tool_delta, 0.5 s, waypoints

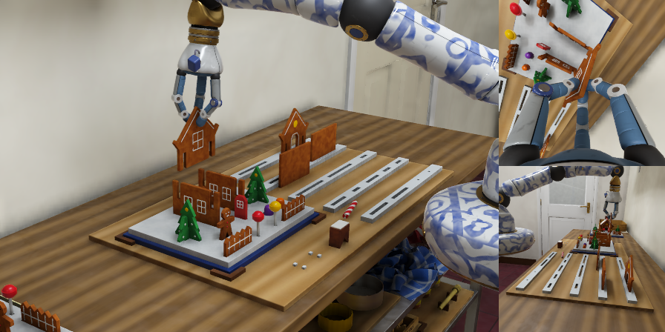R -102 399 1366, -10 98 -14, -82 0 58, 3, tips 0 -12 145, 7 5 144, -6 5 143. Camera 1397, 0 34 94, 100 -1 0

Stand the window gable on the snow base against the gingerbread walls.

R516496512501501500498t500516491i483489487m515490489
